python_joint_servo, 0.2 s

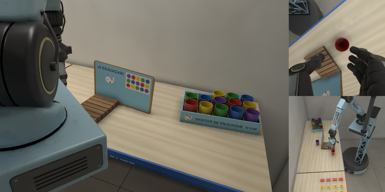R joints -60 38 11 116 -15 28 -5, 269 542 150, 1 0 -100, 6 100 0, 74, tips 0 -50 176, 30 47 178, 0 48 178, -30 47 178. Torso joints 627. Base. Camera 47 -386 584, 53 70 -49, 82 -58 5
arm.servo_j([-1.054, 0.657, 0.185, 2.028, -0.260, 0.481, -0.080])
arm.gripper.move(0.074)
arm.move_thumb(0.000, -0.050, 0.176)
arm.move_index(0.030, 0.047, 0.178)
arm.move_middle(0.000, 0.048, 0.178)
arm.move_ring(-0.030, 0.047, 0.178)
torso.move(0.627)
base.move(0.000, 0.000, 0.000)

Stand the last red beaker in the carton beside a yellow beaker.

arm.servo_j([-1.116, 0.709, 0.167, 2.003, -0.266, 0.450, -0.030])
arm.gripper.move(0.076)
arm.move_thumb(0.000, -0.051, 0.176)
arm.move_index(0.030, 0.048, 0.178)
arm.move_ring(-0.030, 0.048, 0.178)
